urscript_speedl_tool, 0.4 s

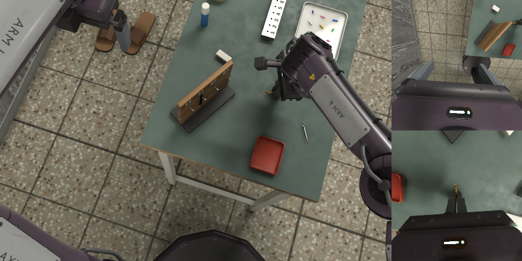R 226 912 364, -10 99 -1, -7 0 100, 3. L -165 576 333, 0 100 0, 95 0 -31, 110. Camera 925, 2 96 27, 100 -2 0

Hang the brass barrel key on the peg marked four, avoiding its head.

speedl(in_tool([0.006, 0.001, -0.039, 0.00, 0.02, 0.02]), a=5) # right
rq_move(246) # right
speedl(in_tool([0.001, 0.001, 0.000, 0.00, 0.00, 0.00]), a=5) # left
rq_move(0) # left
